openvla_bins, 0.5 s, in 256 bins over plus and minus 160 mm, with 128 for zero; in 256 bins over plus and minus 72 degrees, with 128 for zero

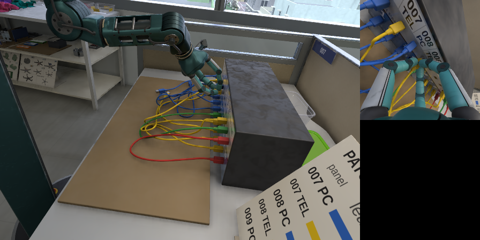R 118 -104 727, 68 64 35, 26 23 -94, 7, tips 0 -15 151, 5 3 150, -13 7 151. Base. Camera 442, 7 -82 -57

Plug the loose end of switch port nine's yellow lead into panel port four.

130 128 128 128 128 128 0 128 131 126 127 128 128 129 126 127 128 128 128
